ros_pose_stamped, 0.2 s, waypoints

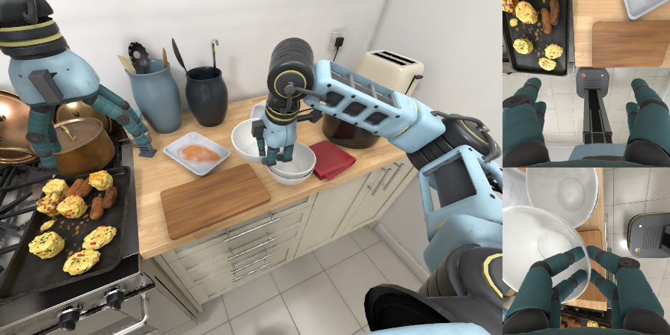R 446 -227 185, 23 -4 -97, -97 10 -23, 0, tips 18 -8 129, 19 6 131, -19 7 131, -19 -7 130. L 474 84 307, 0 0 -100, 0 -100 0, 112, tips 19 66 131, 19 -66 131, -19 -66 131, -19 66 131. Camera 129 -34 518, 64 -28 -71, -40 -91 0
right_pose: {position: {x: 0.4464, y: -0.2269, z: 0.1851}, orientation: {x: -0.664, y: 0.738, z: -0.092, w: 0.070}}
right_gripper: {position: 0.0000}
right_thumb: {thumb_x: 0.0180, thumb_y: -0.0080, thumb_z: 0.1290}
right_index: {index_x: 0.0186, index_y: 0.0062, index_z: 0.1308}
right_middle: {middle_x: -0.0186, middle_y: 0.0071, middle_z: 0.1311}
right_ring: {ring_x: -0.0186, ring_y: -0.0069, ring_z: 0.1301}
left_pose: {position: {x: 0.4737, y: 0.0843, z: 0.3073}, orientation: {x: -1.000, y: 0.000, z: 0.001, w: 0.001}}
left_gripper: {position: 0.1117}
left_thumb: {thumb_x: 0.0186, thumb_y: 0.0661, thumb_z: 0.1310}
left_index: {index_x: 0.0186, index_y: -0.0661, index_z: 0.1311}
left_middle: {middle_x: -0.0186, middle_y: -0.0661, middle_z: 0.1311}
left_ring: {ring_x: -0.0186, ring_y: 0.0661, ring_z: 0.1310}

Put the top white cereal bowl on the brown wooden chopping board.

right_pose: {position: {x: 0.4489, y: -0.1646, z: 0.1744}, orientation: {x: -0.718, y: 0.688, z: -0.076, w: 0.067}}
right_thumb: {thumb_x: 0.0183, thumb_y: 0.0148, thumb_z: 0.1160}
right_index: {index_x: 0.0186, index_y: -0.0312, index_z: 0.0984}
right_middle: {middle_x: -0.0186, middle_y: -0.0314, middle_z: 0.0986}
right_ring: {ring_x: -0.0186, ring_y: 0.0289, ring_z: 0.1026}
left_pose: {position: {x: 0.4734, y: 0.0846, z: 0.3073}, orientation: {x: -1.000, y: 0.000, z: 0.000, w: 0.000}}
